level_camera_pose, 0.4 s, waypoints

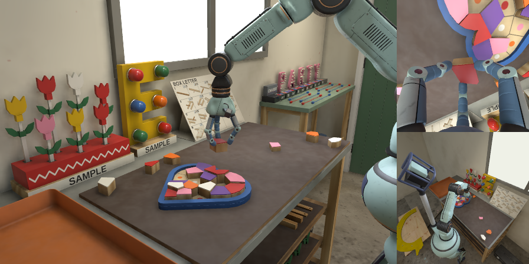R 69 346 982, 0 100 1, -94 0 33, 46, tips 0 -30 147, 27 16 146, -27 16 146. Base. Camera 481, 0 31 95, 100 2 0
R517587495500600501406500533046t500500500i500500500m500500500 B500500500

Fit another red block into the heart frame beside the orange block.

R505591470500600500401500517031t500505499i494497498m505496499
